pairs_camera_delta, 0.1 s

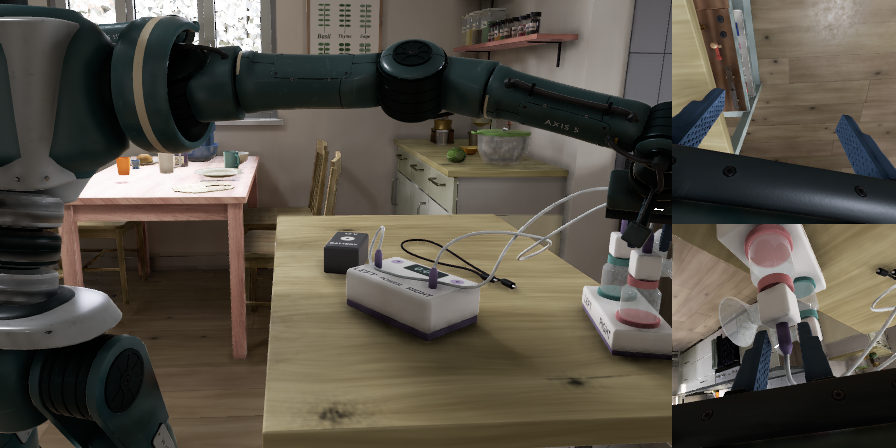R 427 21 805, 30 55 78, -89 -12 43, 28. L -315 -174 1204, -1 97 24, -98 -6 19, 110. Base. Camera 374, 1 -97 -24

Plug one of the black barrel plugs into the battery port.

R: position x=-20 y=-32 z=-20 rotation rx=-4.0 ry=-2.5 rz=+1.5 grip=+3 | L: position x=+0 y=+0 z=+0
